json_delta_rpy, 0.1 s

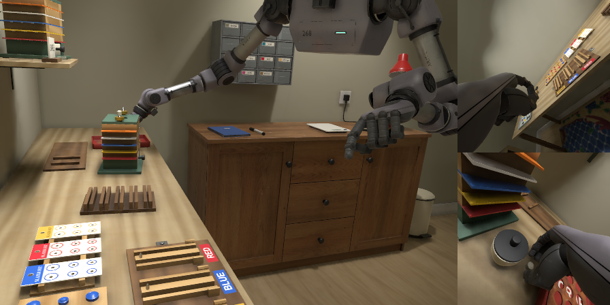R 418 -657 21, 0 0 -100, 97 -25 0, 28, tips 15 25 124, 22 69 125, 5 68 125, -11 40 66, -27 38 59. L 472 388 221, 43 30 -85, -90 25 -36, 0, tips 32 -78 94, 26 -110 121, 5 -40 64, -11 -38 59, -27 -36 54. Base. Camera 1123 659 396, -68 -69 -26, -72 69 5

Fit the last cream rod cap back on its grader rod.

{"right": {"position": {"x": 0.1, "y": -0.1, "z": -0.4}}}
